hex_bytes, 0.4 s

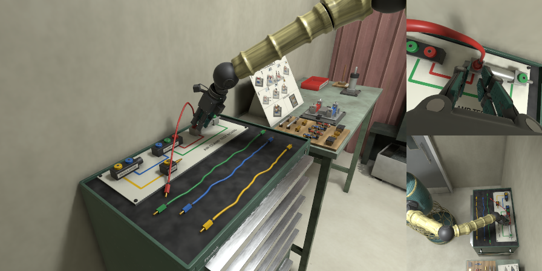R -25 417 902, -40 86 32, 65 1 76, 25. Base. Camera 486, -2 47 88, 100 3 0

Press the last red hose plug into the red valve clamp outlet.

6504CF4F78364D7AC5B36800800800
